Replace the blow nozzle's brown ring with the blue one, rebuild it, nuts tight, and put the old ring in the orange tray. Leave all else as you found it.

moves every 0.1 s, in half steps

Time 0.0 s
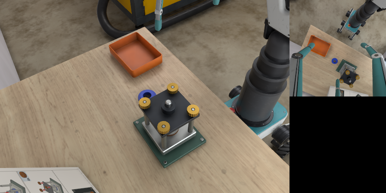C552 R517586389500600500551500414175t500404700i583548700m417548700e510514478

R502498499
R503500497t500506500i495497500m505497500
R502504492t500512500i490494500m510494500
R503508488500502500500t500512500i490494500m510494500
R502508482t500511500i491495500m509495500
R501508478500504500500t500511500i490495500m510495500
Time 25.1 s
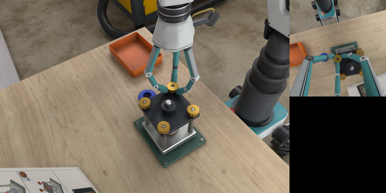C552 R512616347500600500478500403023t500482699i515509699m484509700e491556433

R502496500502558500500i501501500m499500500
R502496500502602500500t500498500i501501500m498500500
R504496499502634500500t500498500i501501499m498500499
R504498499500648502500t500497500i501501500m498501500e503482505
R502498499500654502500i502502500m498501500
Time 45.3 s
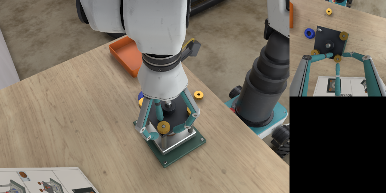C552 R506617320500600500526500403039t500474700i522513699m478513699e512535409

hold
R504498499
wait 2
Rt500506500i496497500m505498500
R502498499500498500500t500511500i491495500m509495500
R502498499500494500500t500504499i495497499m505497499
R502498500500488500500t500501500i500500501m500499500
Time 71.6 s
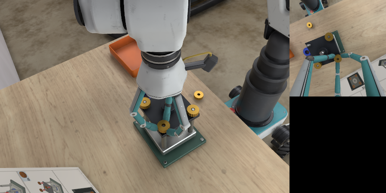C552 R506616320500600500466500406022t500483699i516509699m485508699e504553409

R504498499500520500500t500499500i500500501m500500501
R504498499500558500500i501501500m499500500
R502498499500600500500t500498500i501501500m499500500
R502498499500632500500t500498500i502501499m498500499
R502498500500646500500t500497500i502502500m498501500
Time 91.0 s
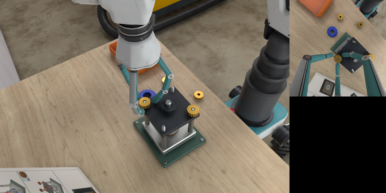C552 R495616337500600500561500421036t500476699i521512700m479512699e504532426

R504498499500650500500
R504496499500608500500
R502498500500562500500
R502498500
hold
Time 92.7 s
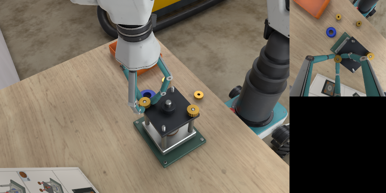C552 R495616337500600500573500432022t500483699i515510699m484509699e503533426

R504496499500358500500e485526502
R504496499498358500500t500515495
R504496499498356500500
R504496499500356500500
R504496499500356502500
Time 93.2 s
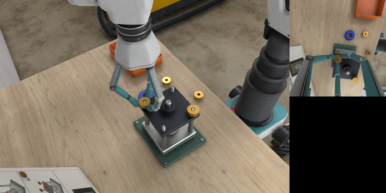C552 R495616337501600500597499525022t500483698i515509699m484509699e500538427

R504496499500356502500
R504496499500356500500e490524498
R504496501500358500500
R504496501500358500500
R504496501500358500500
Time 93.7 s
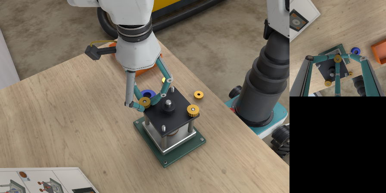C552 R495616337500600500531500595022t500483698i515509699m485509699e498543427

R504496501500356500500
R504496501500356500500e490522498
R504496501500356500500
R504496501500356500500
R504496501500356500500
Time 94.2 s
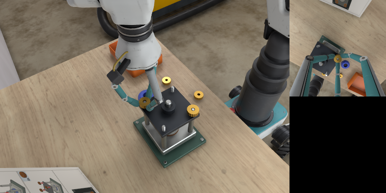C552 R495616337500600500436500577022t500483698i515509699m485509699e496547426

R502496500500356500500e495518497
R502496500500358500500
R502496500500358500500
R502496500500358500500
R502496500500356500500
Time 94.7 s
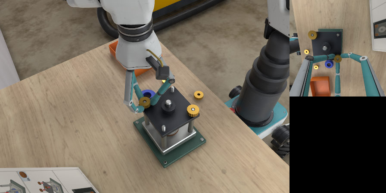C552 R495616337500600500401500488022t500483698i515509699m485509699e495550426

R502496500500356500500
R502496500500356500500e497512495
R502496500500364500500
R502496499500402500500
R502496499500444500500
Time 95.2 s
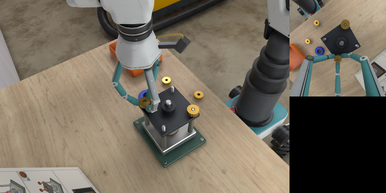C552 R495616337500600500452500413022t500483698i515509699m485509699e494553426

hold
hold
hold
hold
R502496500500506500500t500508498i490494497m510494497
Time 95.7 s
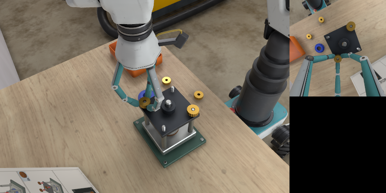C552 R495616337500600500461500408022t500483698i515509699m485509699e494553426

R502496500500518500500t500501500i500500501m500500501
R502496500500560500500t500499500i501501500m499500500
R504498499502602500500t500498500m498500500
R504498499502636500500t500498499i501501499m498501499
R504498499500650500500t500497500i501502500m497501500e504484499
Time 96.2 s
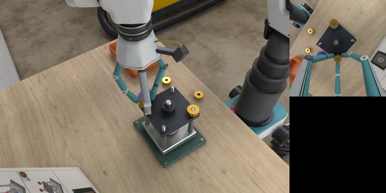C552 R495616337500600500417500444028t500480698i518510699m482510699e495552426

R502498499500656502500i502502500m498501500
R502498500500656500500t500498500i502502500m498501500
R504498499500658500500t500498500i502501500m498501500
R504500499500658500500m498501500
R504498499500658500500t500498501
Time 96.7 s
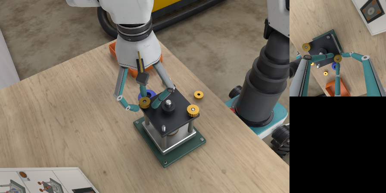C552 R495616337500600500413500549034t500477699i520512699m479512699e496549426

R502498500500658500500
R502496500500658500500
R502498500500658500500
R502498499502658500500
R504498499502658500500e515466498
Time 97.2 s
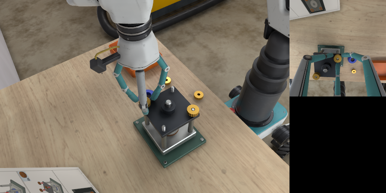C552 R495616337501600500504500600035t500475700i520512699m479512699e497546427

R504498499502658500500
R502496500500658502500
R502498500500658502500
R502500500500658500500
R502498499500658500500
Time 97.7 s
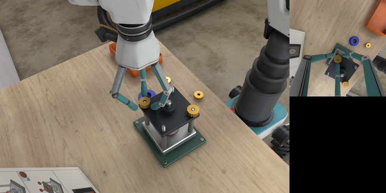C552 R495616337500600500591500541035t500475700i520512699m479512699e499539427

R504496499500658500500e516474496
R504498499500658500500
R502498499500658500500
R502498500500658500500
R502496500500658500500
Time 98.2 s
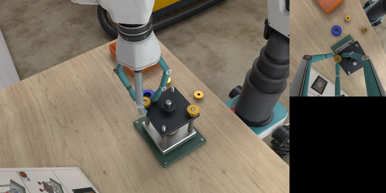C552 R495616337500600500577500437035t500475700i520512699m479512699e503533426

R504496501500658500500
R504498499500650500500e523470491
R502498499500608500500
R502498499500562500500
hold
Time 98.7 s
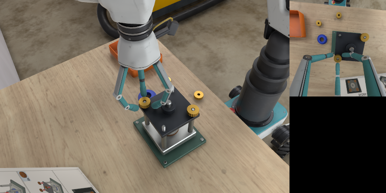C552 R495616337500600500509500400035t500475700i520512699m479512699e507528425

hold
hold
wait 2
R502498500500496500500t500505500i496498500m504498500
R502498500500490500500
R502498500500476500500t500505500i496498500
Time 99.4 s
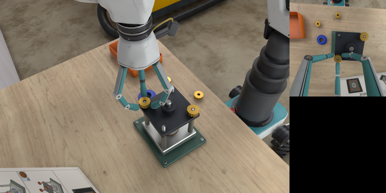C552 R495616337500600500509500400029t500479700i518510699m482510699e507528425

R502498499500458500500t500505500i496498500m504498500
R504498499500426500500i496497500
R504498501500394500500t500501500i501500500m500501500
R502498500500372500500t500507497i493495497m508497497
R502498499500362500500t500513495i486490494m516492494
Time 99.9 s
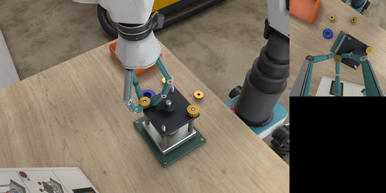C552 R495616337500600500559500419025t500482700i516510699m483510699e504531426

R502498499500360502500t500517493i479487491m522488491
R504496499500358502500t500510497i486491495m515492495
R504496499500358502500t500512496i484490494m517492494
R504496499500356500500i485490494e488524497
R504496499500356500500
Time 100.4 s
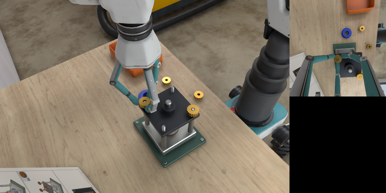C552 R495616337500600500600500505022t500483699i514509699m484508699e500537427

R504496499500356500500
R504496499500356500500
R504496499500358500500t500513496i484490494m518492494
R504496499500358500500t500515496i482488493m520491493
R504496501500356500500t500516495i481488492m521490492
